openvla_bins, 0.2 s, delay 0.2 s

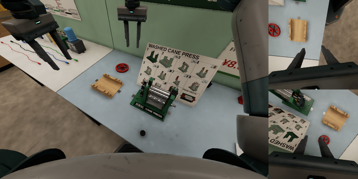R -8 -260 519, 0 61 79, -98 -16 12, 47. L -330 -127 409, 0 61 79, -26 77 -59, 69. Base. Head 0 52. Camera 1379, 0 -61 -80

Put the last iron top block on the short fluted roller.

165 133 126 129 116 113 97 128 128 128 128 128 128 138 128 128 128 128 128
